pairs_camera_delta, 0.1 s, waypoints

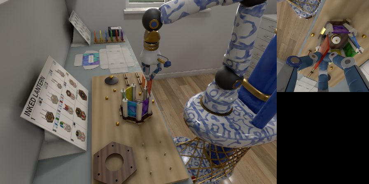R 50 -71 711, 0 70 71, -98 15 -15, 0, tips 0 -10 146, 6 4 146, -5 4 146. Base. Camera 639, 3 -77 -64

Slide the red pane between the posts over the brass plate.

position x=+0 y=+3 z=+2 rotation rx=-0.8 ry=-0.5 rz=-0.2 grip=+8 thumb thumb_x=+0 thumb_y=+16 thumb_z=-9 index index_x=-19 index_y=-12 index_z=-14 middle middle_x=+19 middle_y=-12 middle_z=-15 | base forward=+0 left=+0 turn_left=+0.0
